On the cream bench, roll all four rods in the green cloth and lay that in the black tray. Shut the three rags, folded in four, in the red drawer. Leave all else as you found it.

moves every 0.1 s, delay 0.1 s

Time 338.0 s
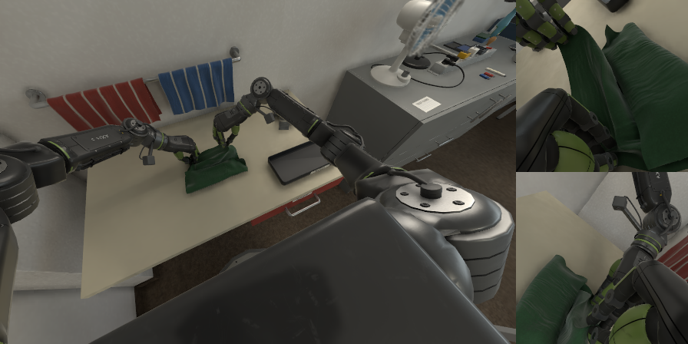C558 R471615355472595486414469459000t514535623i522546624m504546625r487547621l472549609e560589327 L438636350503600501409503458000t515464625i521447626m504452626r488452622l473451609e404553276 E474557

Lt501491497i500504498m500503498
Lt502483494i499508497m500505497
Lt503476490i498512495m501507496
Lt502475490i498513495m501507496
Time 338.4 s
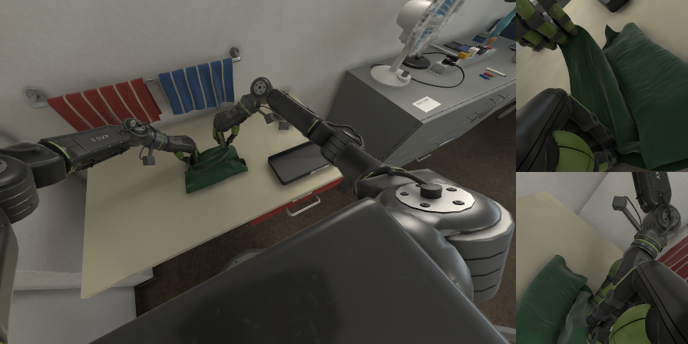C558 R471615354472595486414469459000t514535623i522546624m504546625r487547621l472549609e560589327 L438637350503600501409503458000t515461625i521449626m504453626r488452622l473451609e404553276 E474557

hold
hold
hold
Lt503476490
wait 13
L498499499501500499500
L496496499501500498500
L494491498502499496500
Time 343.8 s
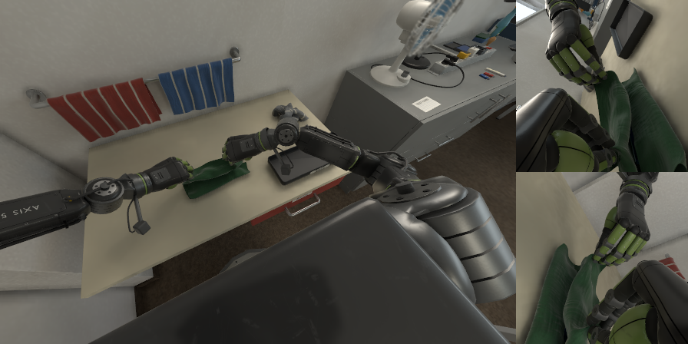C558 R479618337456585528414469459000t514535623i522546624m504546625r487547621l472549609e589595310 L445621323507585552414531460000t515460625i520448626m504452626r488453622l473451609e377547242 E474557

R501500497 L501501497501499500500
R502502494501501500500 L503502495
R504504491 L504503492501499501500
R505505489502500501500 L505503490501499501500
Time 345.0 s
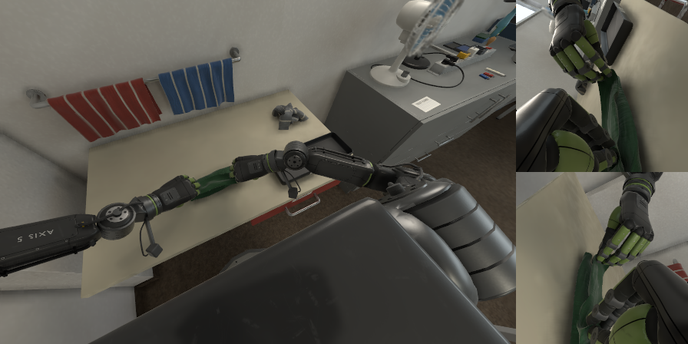C558 R485628325456584531414469460000t514535623i522546624m504546625r487547621l472549609e597595301 L450629312504584554414531459000t515460625i520448626m504452626r488453622l473451609e376552240 E474557

R503507493 L503506493
R503505495 L502503495
R502502497 L501501497
hold
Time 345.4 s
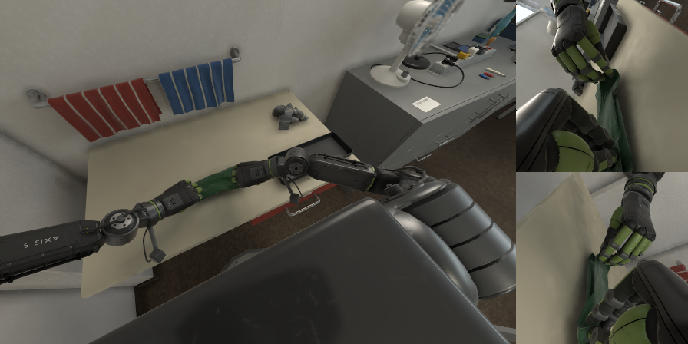C558 R486631323456584531414469460000t514535623i522546624m504546625r487547621l472549609e599595299 L452631310504584554414531459000t515460625i520448626m504452626r488453622l473451609e376555239 E474557

hold
hold
hold
hold
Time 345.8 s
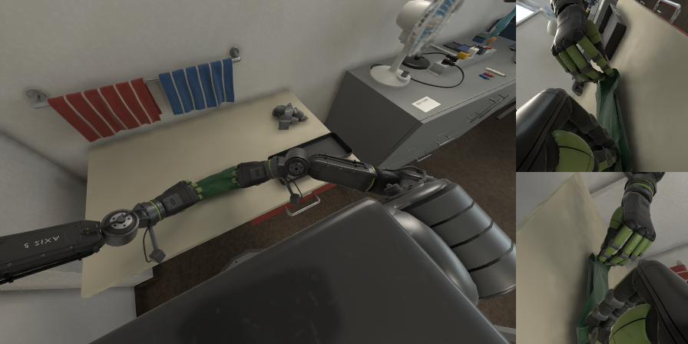C558 R486631322456584531414469460000t514535623i522546624m504546625r487547621l472549609e599595299 L451631310504584554414531459000t515460625i520448626m504452626r488453622l473451609e376555239 E474557

L500499500
hold
hold
hold
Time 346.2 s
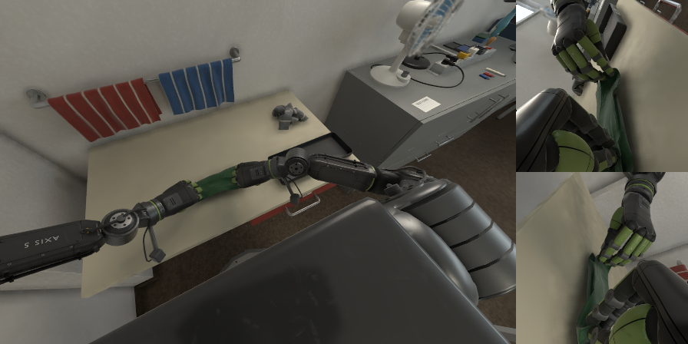C558 R486631322456584531414469460000t514535623i522546624m504546625r487547621l472549609e599595299 L451631310504584554414531459000t515460625i520448626m504452626r488453622l473451609e376555239 E474557

hold
hold
R500499498502500500500 L500499499501500501500
R500498498504500501500 L501498499503499502500
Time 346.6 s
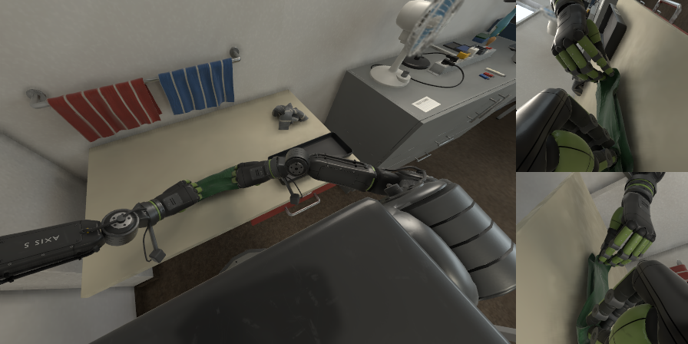C558 R486631322456584532414470460000t514535623i522546624m504546625r487547621l472549609e599595299 L451631310504584554414531459000t515460625i520448626m504452626r488453622l473451609e376555239 E474557

R500498498505501501500 L501498498505499504500
R501498498507502501500 L501498498506498506500
R500497498509502501500 L501498498507498507500
R500497498510502501500 L502497498507498507500e502503504
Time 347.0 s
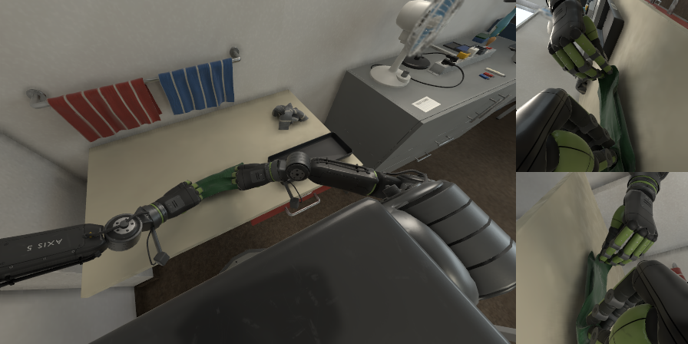C558 R486630322455580540413472459000t514535623i522546624m504546625r487547621l472549609e600596297 L451630310497580560413528459000t515460625i520448626m504452626r488453622l473451609e376555240 E474557

R500498498511503501500 L502498498507497507500e501511499
R500498497511503501500 L501498498508497507500
R501498497511503501500 L501498498508498508500e501515496
R500497498511502502500 L501498498508498508500
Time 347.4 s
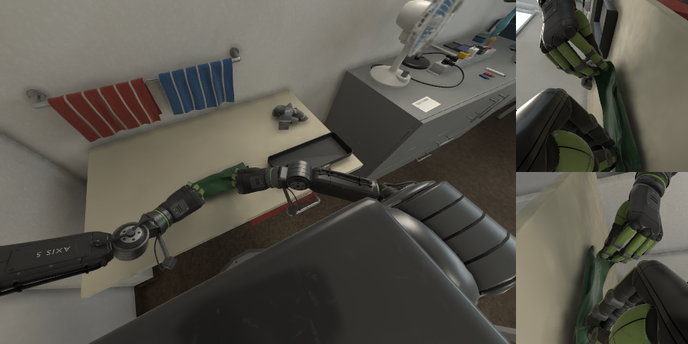C558 R486629322456572554412478458000t514535623i522546624m504546625r487547621l472549609e600600290 L452629310487571569412523459000t515460625i520448626m504452626r488453622l473451609e377559240 E474557

R500498498510502502500 L501499498507498507500e502513498
R500498498509502501500 L501499499506498506500
R500499499507502500500 L501498499505498504500
R500499499504501500500 L501498499503499503500
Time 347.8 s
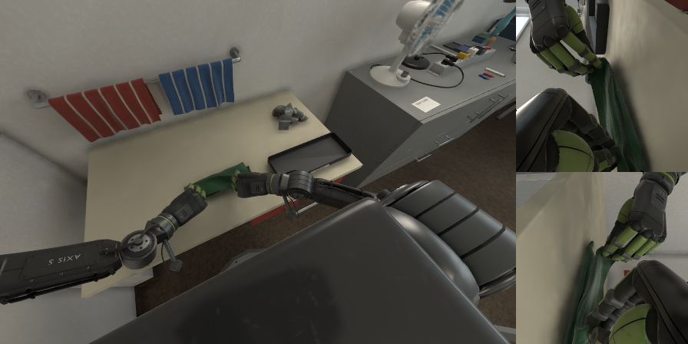C558 R486628322456562565411482458000t514535623i522546624m504546625r487547621l472549609e600604283 L451629310478563575411518458000t515460625i520448626m504452626r488453622l473451609e378564240 E474557

hold
hold
L500500500501500500500
hold
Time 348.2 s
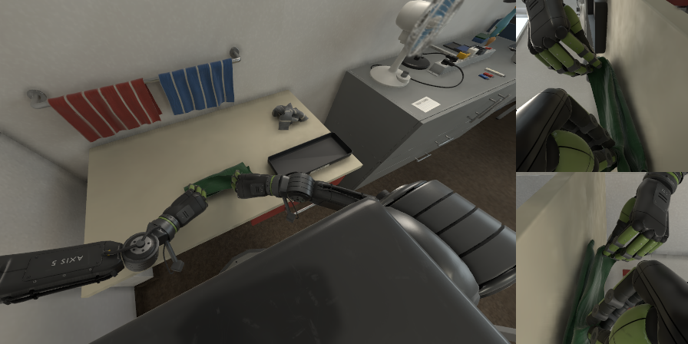C558 R486628322457561566411483458000t514535623i522546624m504546625r487547621l472549609e600605281 L452629310476561576411517458000t515460625i520448626m504452626r488453622l473451609e378565240 E474557

hold
hold
hold
hold
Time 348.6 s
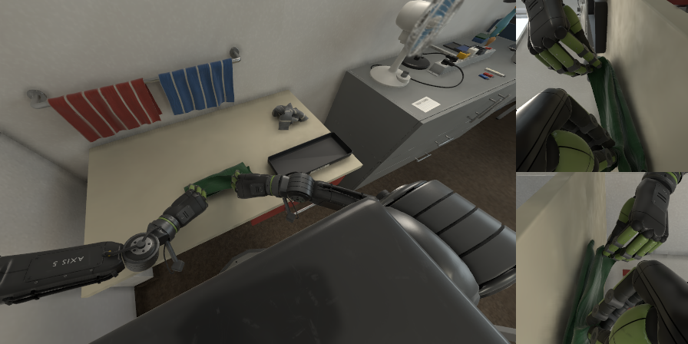C558 R486628322457561566411483458000t514535623i522546624m504546625r487547621l472549609e600605281 L452629310476560576411518458000t515460625i520448626m504452626r488453622l473451609e378566240 E474557

R500500500
hold
hold
R500499500
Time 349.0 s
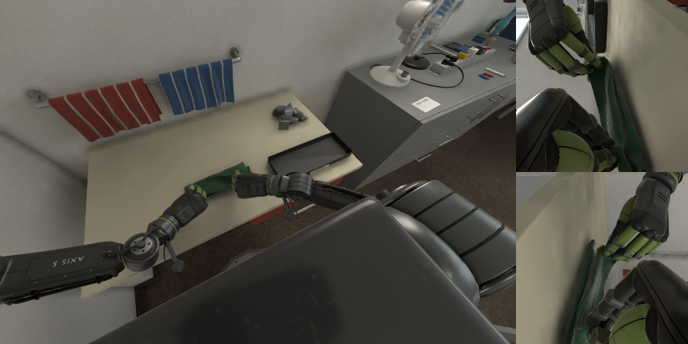C558 R486628322457561566411483458000t514535623i522546624m504546625r487547621l472549609e599605281 L452629310476560576411518458000t515460625i520448626m504452626r488453622l473451609e378566240 E474557

hold
R501500498 L501499498
R502502495501500500500 L502501496
R503502494 L502503494499500500500
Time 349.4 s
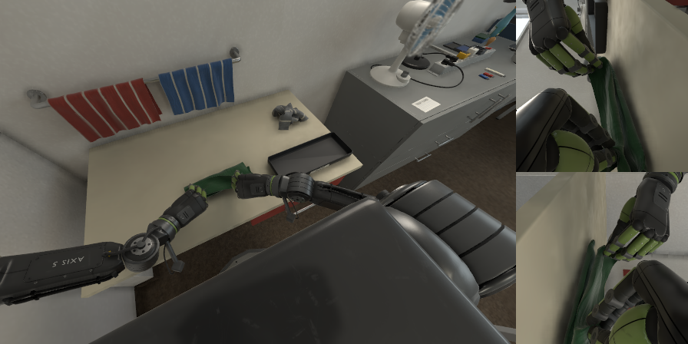C558 R486629322457561566411483458000t514535623i522546624m504546625r487547621l472549609e600605281 L452629309476560576411518458000t515460625i520448626m504452626r488453622l473451609e378566240 E474557

R504503493 L503503493
R503502495 L502501494
L501500497
R500499499
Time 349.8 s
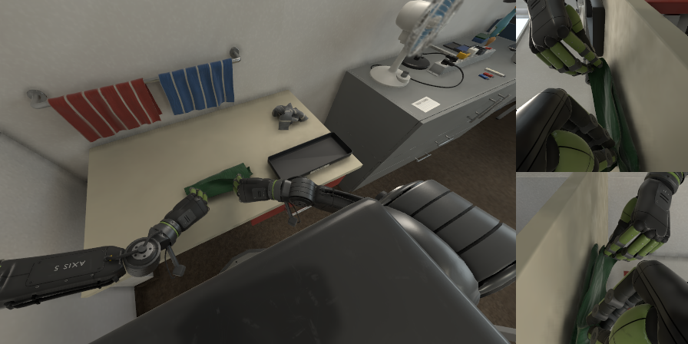C558 R487630320457560567411483458000t514535623i522546624m504546625r487547621l472549609e601604278 L453630307476561576411517458000t515460625i520448626m504452626r488453622l473451609e378567239 E474557

hold
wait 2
Rt503515495i498492496m500497498r500502501l500502500 L501499499t502480491i500511495m500504497r499498500l499498500
R501499499t502505498i499505500m500508500r500511501l498507501 L500499498t501494496i501500498m499494499r499490501l498492501
Rt501493501i500517502m500521503r499517501l499518501 L500500498t500511499i501487500m500484500r500485500l497482501
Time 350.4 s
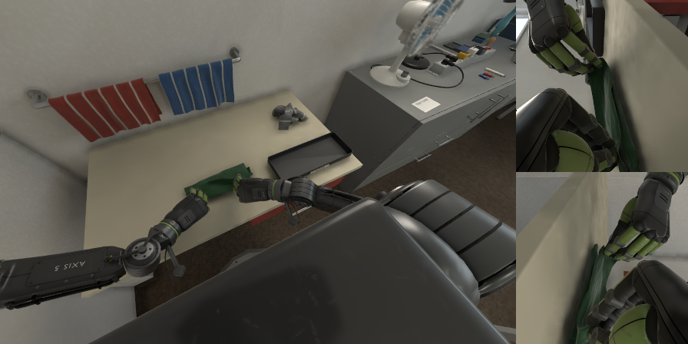C558 R487630319457560567411483458000t514535623i522547625m504546625r487547621l472549609e601604278 L453630307476561576411517458000t515460625i520448626m504452626r488452622l473451609e378567239 E474557

R502500499t501488501i500520501m500525502r500517500l499520500 L500500498t500518500i501484499m499479501r500481501l500483500
Rt500486502i499516500m500517500r501510499l501515499 L500499498t500520502i500483500m500483501r501488500l501485499
R501499499t500492501i499510499r501509499l502507499 Lt500511501i500491500m500490500r500491499
R501499499m500501499l501503500 Lt500503500i500498500r500496499l501495500
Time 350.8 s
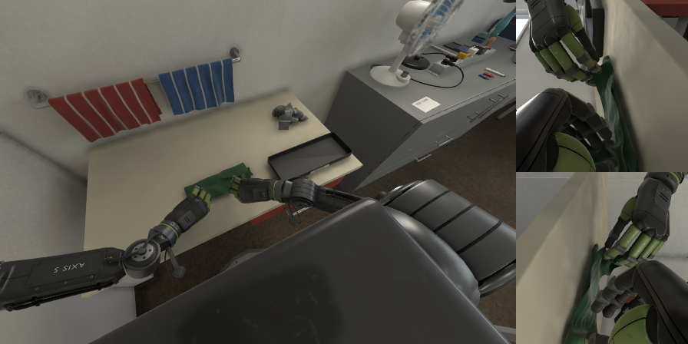C558 R488630319457560567411483458026t515527624i521565626m504569627r487565622l471569609e602604278 L453630306476561576411517458025t515473624i521432625m503434625r487434623l471432610e378567239 E474557

Li500501500m500499500l501498500
Rl500501500
hold
hold
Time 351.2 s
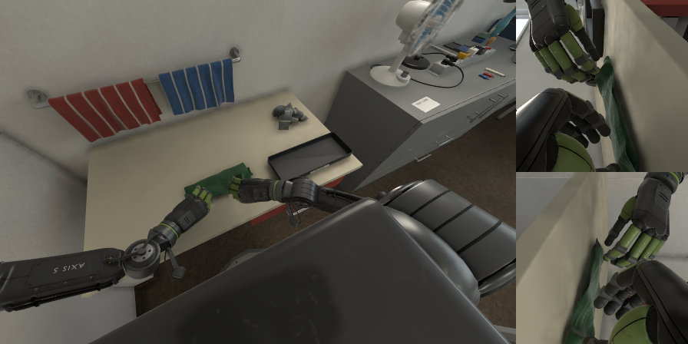C558 R488630319457560567411483458032t515523624i521570625m504571626r488570621l473572609e602604278 L453630306476561576411517458031t515476624i521430625m504430625r488430621l473428609e378567239 E474557

hold
R503498497498500500500 L500498494498500499500
R506497494496499498500 L500496488496500498500
R509495492493499497500 L499494483494501497500e493495483
R511493492491499496500 L498492481491502495500e491490478
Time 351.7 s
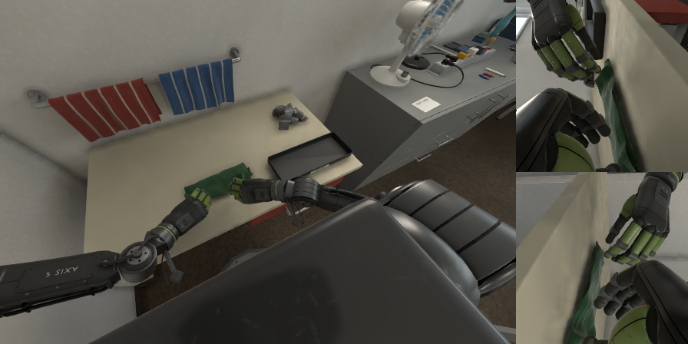C558 R490629317457564564411483458032t515523624i521570625m504571626r488570621l473572609e603602278 L453629303478565573411517458031t515476624i521430625m504430625r488430622l473428609e377566237 E474557

R511491494489498495500 L494490484489503493500e491480480
R510490498487498495500 L491487490489503491500e490473480
R509489501486498496500 L490486493489503489500e493475479
R508487503486498496500 L490486494489504488500e494475479
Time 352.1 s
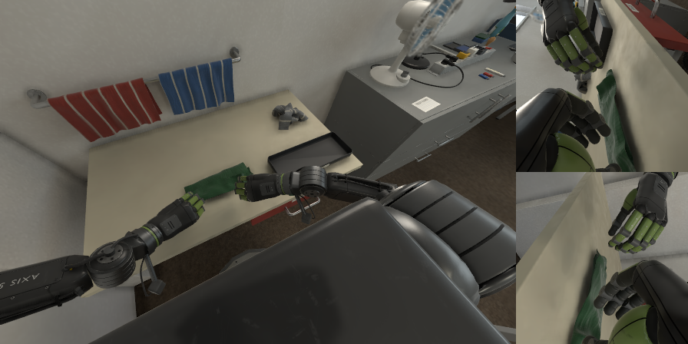C558 R495626315461577550411482459032t515523624i521570625m504571626r488570621l473572609e607595286 L450625297489577563412521458031t515476624i521430625m504430625r487430622l473428609e373559228 E474557

R508486504485498496500 L491487494490504488500e495477481
R508487504485498497500 L491488495491503488500
R508488505486498498500 L491490496490504488500
R508489507486498498500 L491493496490505488500
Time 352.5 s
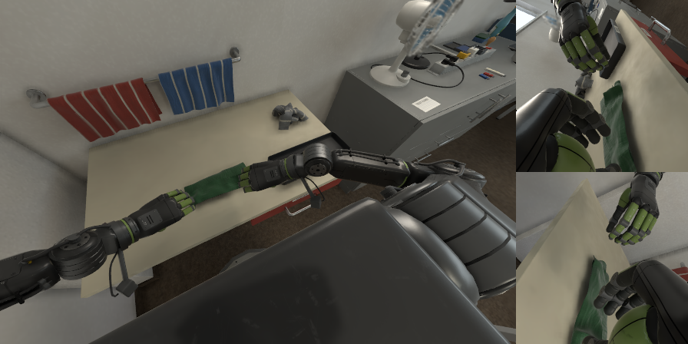C558 R499621316464588531411477460032t515523624i521570625m504571626r488570621l473572609e610584296 L447620294507586550414531459031t515476624i521430625m504430625r487430622l473428609e371549219 E474557

R508491510485498498500 L489495499491505488500
R508492513485498499500 L485496502491505489500
R506493519485498500500 L482497507491506489500
R504494523485498500500 L480497510491506488500e500502507
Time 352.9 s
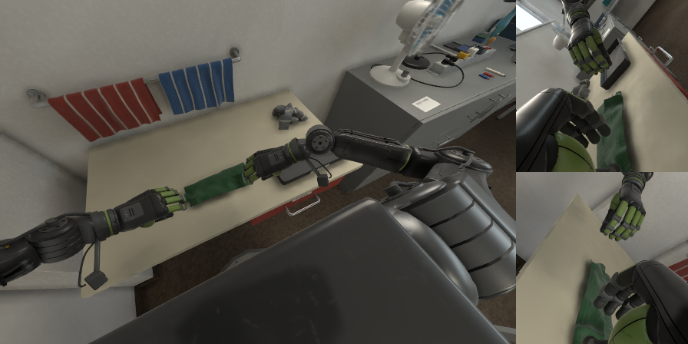C558 R502617321465593510412471463032t515523624i521570625m504571626r488570621l473572609e610579301 L442618293526589537417540461031t515476624i521430625m504430625r487430622l473428609e371544217 E474557

R502495524487498500500 L481498512492506489500e500508509
R502495523489498500500 L482499511494505491500e500509510
R502497518491499501500 L486500509496504493500e500507510
R501498512494499501500 L491499505497503495500e501504510
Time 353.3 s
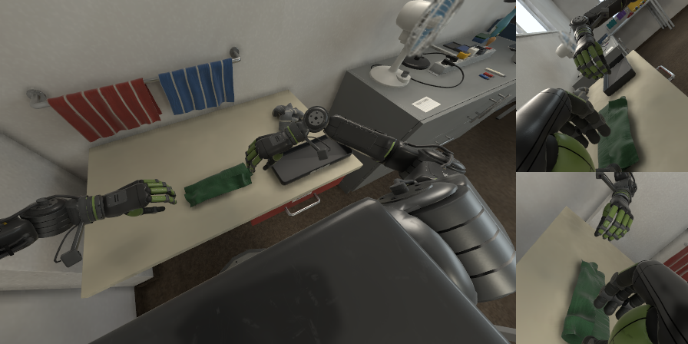C558 R503615330465593491413464467032t515523624i521570625m504571626r488570621l473572609e604583305 L434618298542587524421548462031t515476624i521430625m504430625r487430622l473428609e372546221 E474557

R501498506 L496499502e500501505
Le500500502
L501499499
hold
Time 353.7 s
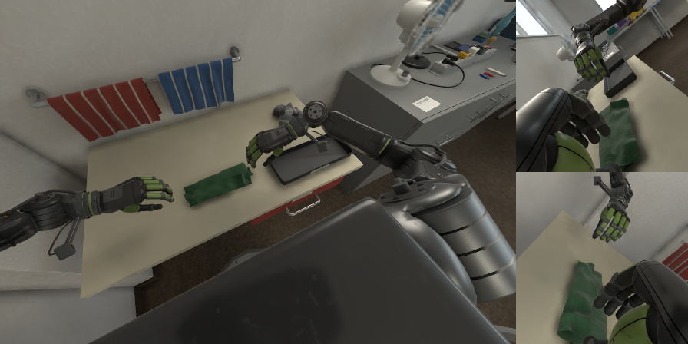C558 R504615333464592487413462468032t515523624i521570625m504571626r488570621l473572609e601585307 L433617299545586522422550463031t515476624i521430625m504430625r487430622l473428609e372547223 E474557

Rt500501500i500501501m500499500r500498500l500499500 Lt500496500i500505500m500505500r500505500l500505500
R499499500499502499500t500506499i500499500m500498499 L501499501499498500500
R497499500499504498500t500502500i500498500m500498500 L503499503498495501500t500496500i500505500r500505500l500505500
R495499501499507498500t500505499 L505499504497492501500t500499500i500501500m501500500
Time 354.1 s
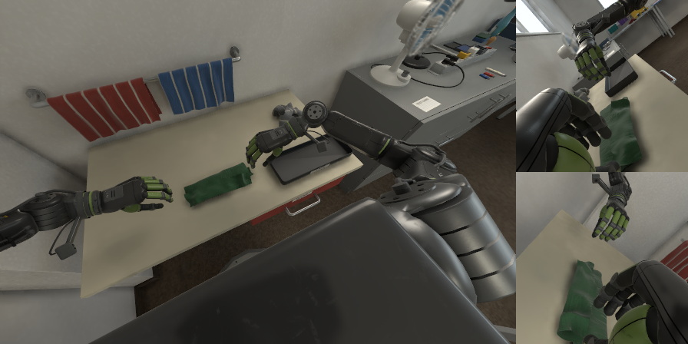C558 R503615333465593487412463470029t515526624i521570625m504569625r488569621l473571609e601585307 L433617300545587522423550461024t515473624i521434625m504435625r487434622l472432609e372547223 E474557

R494499502498509497500t500499500i500501500m500501500 L506499506496490501500t500496499i500503499m500501499
R493499503497511497500i500499500m500499500 L506498508495488502500t500498500i500501500m500501500
R491499503497512497500 L507498509494487502500t500496499i500503499
R491500503497512496500i500499500m500499500 L508499509494486501500t501491498i500505499m500503500
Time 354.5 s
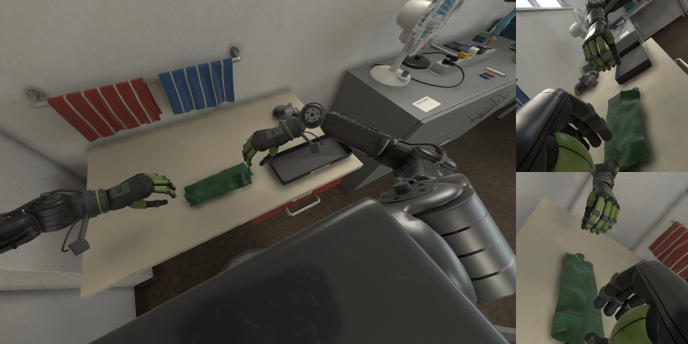C558 R500615334467594488407466484027t515526624i521569625m504569625r488569621l473571609e601584308 L435617303539589522429544445019t515470624i521437625m504436625r487435622l472433609e372545224 E474557

R491500503497512496500 L508499509494485501500t500502500i500499500m500499500
R491500502497513497500 L508498509495485501500t500498500i500501500m500501500
R491500502497513497500 L508498509495485501500t499505502i500496501m500499500
R492500501497513497500 L509499509495486500500
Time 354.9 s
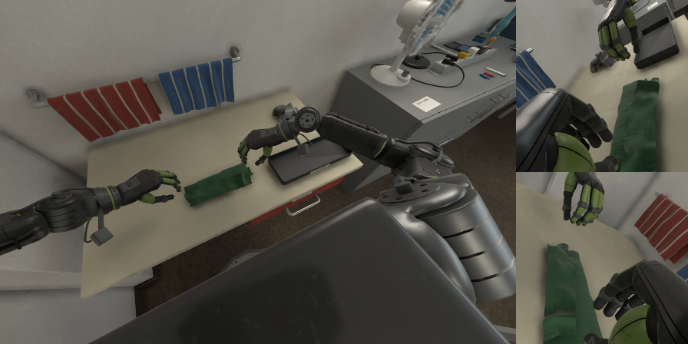C558 R496616336471595490404471504027t515526624i521568625m504568625r488569621l473571609e600584309 L438617307532592522443538427016t515468623i521438625m504436625r487435622l472433609e372542227 E474557

R491500501496513497500 L509499509495486500500
R491501500496512498500 L509499508495485499500
R492501501497513498500 L509498507496485499500
R492501500497513497500 L509500507496485499500
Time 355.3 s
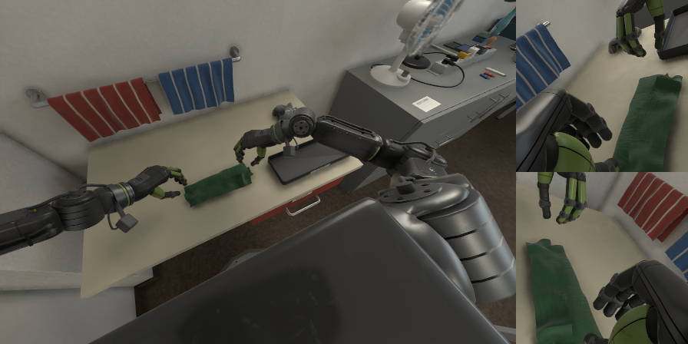C558 R492616337473596490406476524027t515526624i521568625m504568625r488569621l473571609e598585310 L442617311528594521461531413020t515471624i521436625m504436625r487435622l472433609e373542232 E474557

R492502499496513497500 L510501507496485499500
R492503499496513498500 L510502507495485498500e505507517
R492504500496513499500 L509503508495485498500e506506519
R492505500496513499500 L510504508496485498500e507508520
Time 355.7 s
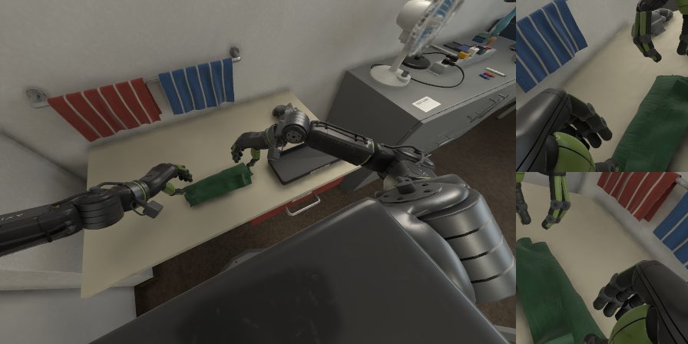C558 R489618337475596490412482543027t515526624i521568625m504568625r488569621l473571609e595589310 L446619315525595520483525405020t515471624i521436625m504436625r487435622l472433609e375545238 E474557

R491506499496513498500 L510505507496485498500
R491506498496513499500 L510506507496485497500
R492506498496513499500 L509507507496485497500
R492507498497513499500 L509508507496486498500
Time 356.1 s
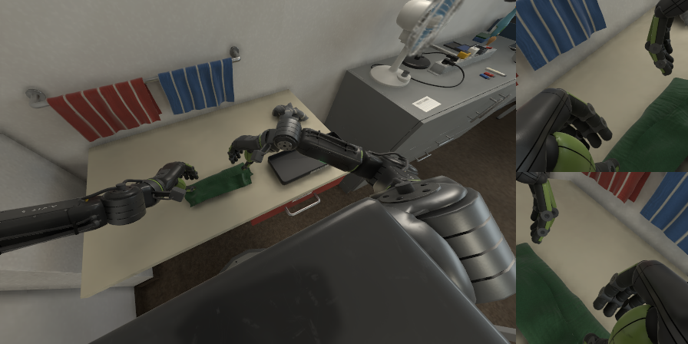C558 R485621337474596488422487561027t515526624i521568625m504568625r488569621l473571609e589595309 L450621318525595520506519402020t515471624i521436625m504436625r487435622l472433609e378549246 E474557

R492508497497512500500 L510507507496486498500
R493507497497511500500 L509507506496487497500e514510520
R494506497497510500500 L507506505497488497500e511507516
R496505498498508500500 L505505503498491498500
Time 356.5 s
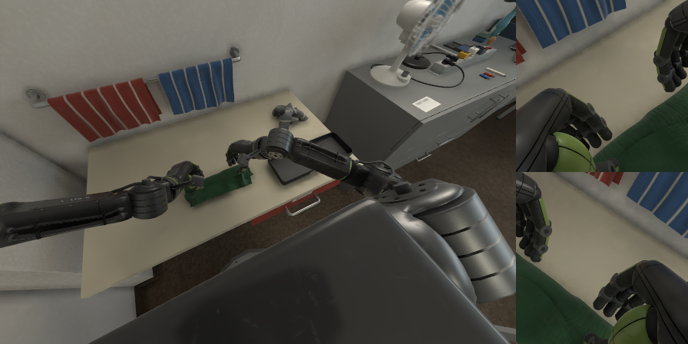C558 R482625336473596488434490574027t515526624i521568625m504568625r488569621l473571609e584601307 L454625322524595519526512404020t515471624i521436625m504436625r487435622l472433609e384555255 E474557

R497504498498505500500 L504503502499494499500
L502500501
R499499499500501500500
L500500499
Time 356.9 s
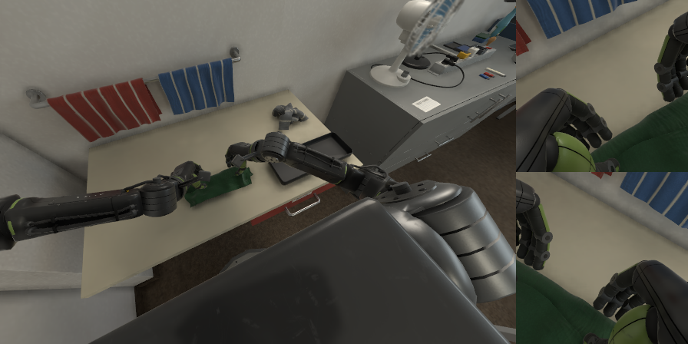C558 R481626336472595488439492579027t515526624i521568625m504568625r488569621l473571609e581604305 L455627323524595519534510406020t515471624i521436625m504436625r487435622l472433609e386557259 E474557

hold
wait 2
R500500499 L500500499
R501502499 L500501499
R501504499 L500503499
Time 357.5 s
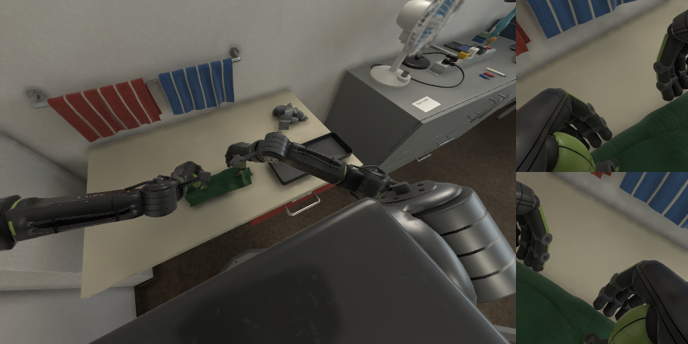C558 R480626336472595488439492579027t515526624i521568625m504568625r488569621l473571609e581604305 L455627323524595519534510406020t515471624i521436625m504436625r487435622l472433609e387557259 E474557

R500505499 L500505499
R500506499501499499500 L500507499499500500500
R500507499 L499507499
R500507499500500500500 L499507499
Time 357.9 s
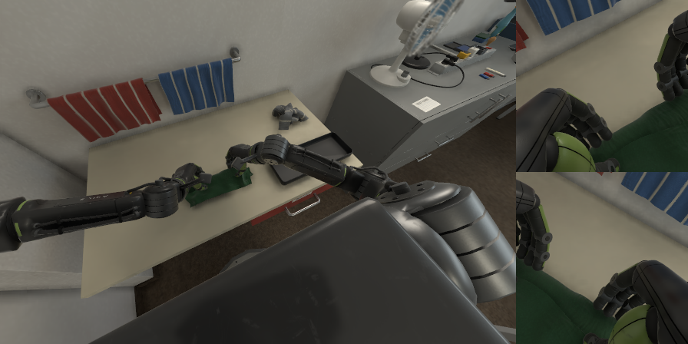C558 R480629336473595488439492579027t515526624i521568625m504568625r488569621l473571609e581605304 L455629323524595518534510406020t515471624i521436625m504436625r487435622l472433609e387559259 E474557

R500506499 L500506499
R500504499 L501503499
R500502499 L500502499
Lt500501500
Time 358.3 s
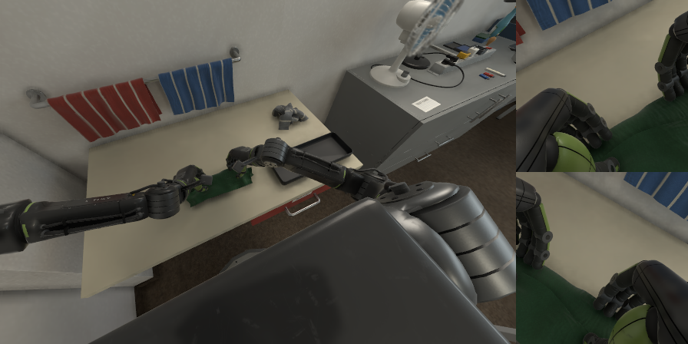C558 R480632336472595488439492579027t515526624i521568625m504568625r488569621l473571609e581605303 L455632323524595518534509406019t515470624i521436625m504436625r487435622l472433609e387561259 E474557

Rt500499501
Rt500498501m500501500r500501501 L500502500t500502500
R501502499
Lt500503501
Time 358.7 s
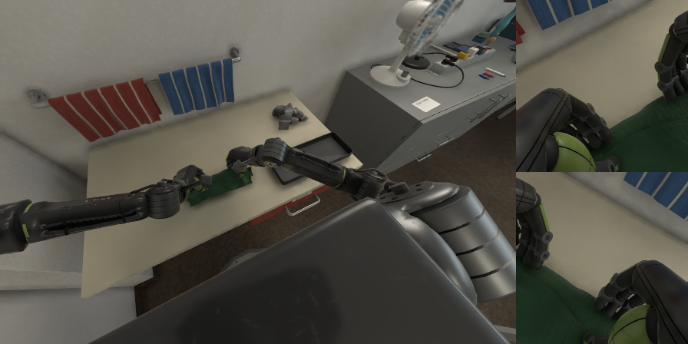C558 R480632336472595488439492579026t515527624i521568625m504568625r488569621l473571609e581605304 L455632323524595518534509406018t515469624i521436625m504436625r487435622l472433609e387561259 E474557

Lm500499501
Rt499497500
Rt499491500i500506500m500506500r500506500l500506500 Lt499510501i500493500m500492501r500493500l500493500
R501502498t499476499i500518500m500516500r500516500l500517500 L501502498t499525500i500482500m501482500r500486500l499483500
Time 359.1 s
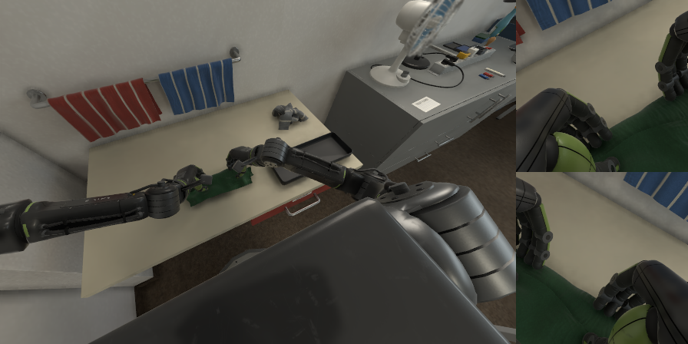C558 R480632336472595489439492579027t516526624i521568625m504569625r488569622l473571609e581605304 L455632323524595518534509406019t515470624i521436625m504436625r487435622l472433609e387561259 E474557

R502502497499500499500t499471499i500519500m500517500r500525499 L501502496499500500500t499532499i500480500m501473499r500480500l500482500
R503502497t499472498m500514500r500515500 L501503495498500499500t499530498m500484499l501488500
R502501497t499483498 L501503496t498521497m500494500r500491500
R502499496502500502500t499500500r500499500l500501500 L501500496m499502500l500497500
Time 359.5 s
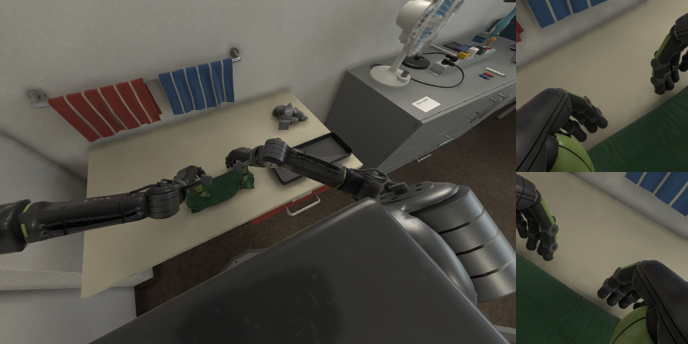C558 R481633335473596488439493579072t515499624i521587625m504586625r488591622l473588609e582605303 L455632322525595516533507406069t516498624i521416625m505412625r487417622l472415610e387561259 E474557

R503499495504500503500t500509501l500501500 L502499495t499495500
R503500495505500503500t500511502r500499500l500502500 L502500495502500501500t500487502
R503502496505500503500 L501500495503500502500t500487502m500501500e501501501
R503502496505500504500t500505501 L501501495505500502500t501492501
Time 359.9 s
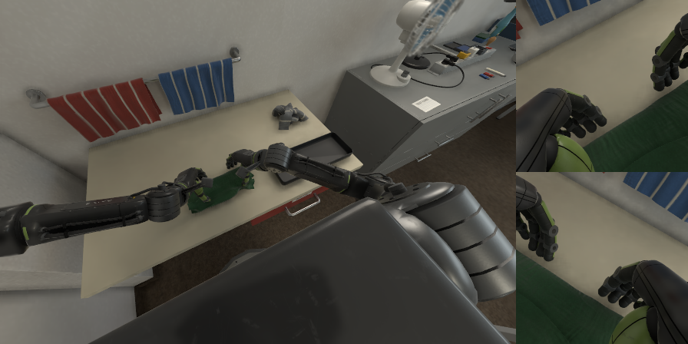C558 R482633334470595492439487578072t515501624i521588625m504589625r488590622l473590609e585606300 L456633320525595517534508406071t514501623i521415625m504414625r487414622l472412609e387562258 E474557

R503503496505500505500 L501501496506500502500t500495501
R502503496506500504500t500503500 L501503495506500502500t500496500
R502503496505500503500 L501503495507500503500t499496500
R502503496 L501503495507500503500
